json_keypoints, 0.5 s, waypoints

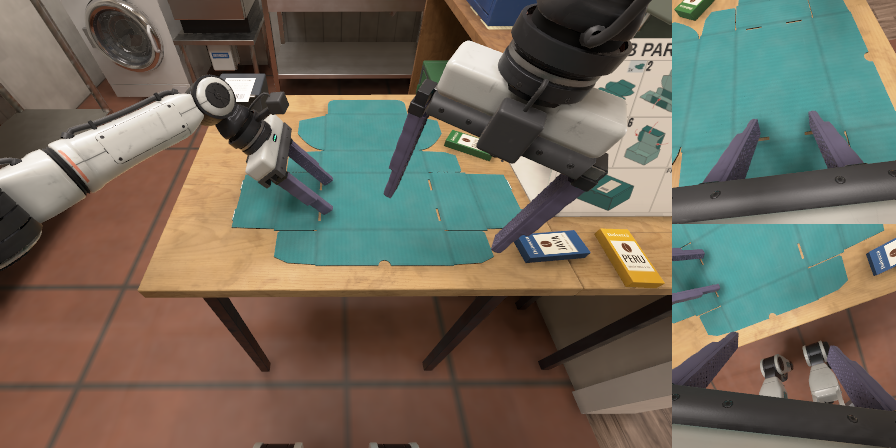R 381 -130 188, 8 12 -99, -49 -86 -14, 128. L 575 23 20, 0 -65 -76, -100 0 0, 70. Base. Head 0 52. Camera 145 0 461, 62 0 -78, 0 -100 0
{"right": {"points": [371.0, -144.2, 306.5, 417.0, -66.5, 198.3, 344.4, -193.7, 177.2]}, "left": {"points": [574.5, 100.6, 111.1, 529.6, 22.5, 19.9, 620.0, 22.8, 19.9]}, "base": [0.0, 0.0, 0.000], "head": [0.001, 0.902]}

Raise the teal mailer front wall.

{"right": {"points": [338.8, -27.8, 252.4, 436.3, 19.7, 162.3, 310.7, -42.9, 115.1]}, "left": {"points": [546.2, 148.4, 109.1, 501.2, 71.0, 17.4, 591.6, 71.2, 17.4]}, "head": [0.000, 0.901]}
